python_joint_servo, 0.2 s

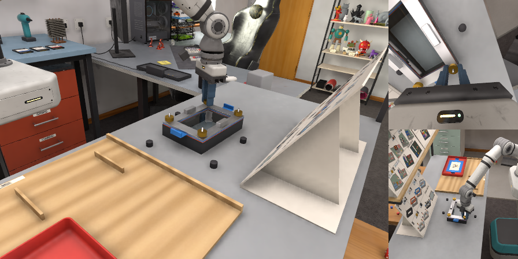R joints -44 53 76 0 51 168, 527 457 58, 0 0 -100, -84 55 0, 22. Torso joints 569. Base. Camera 881 -238 369, -44 77 -47, 85 52 6
arm.servo_j([-0.774, 0.931, 1.328, 0.000, 0.882, 2.926])
arm.gripper.move(0.022)
torso.move(0.569)
base.move(0.000, 0.000, 0.000)

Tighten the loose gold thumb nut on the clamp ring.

arm.servo_j([-0.772, 0.930, 1.330, 0.000, 0.881, 2.938])
arm.gripper.move(0.013)
